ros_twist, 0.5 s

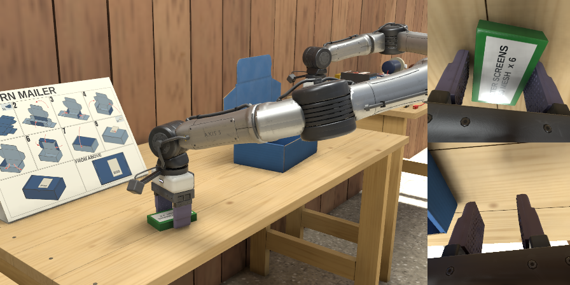R 523 -198 124, 0 0 -100, -4 -100 0, 40. L 548 592 16, 0 0 -100, 93 -37 0, 63. Camera -43 1379 451, 51 -82 -26, -85 -52 0

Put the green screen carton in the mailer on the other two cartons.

right_twist: {linear: {x: 0.000, y: 0.000, z: 0.000}, angular: {x: 0.00, y: 0.00, z: 0.00}}
right_gripper: {position: 0.040}
left_twist: {linear: {x: 0.000, y: 0.000, z: 0.000}, angular: {x: 0.00, y: 0.00, z: 0.00}}
left_gripper: {position: 0.054}
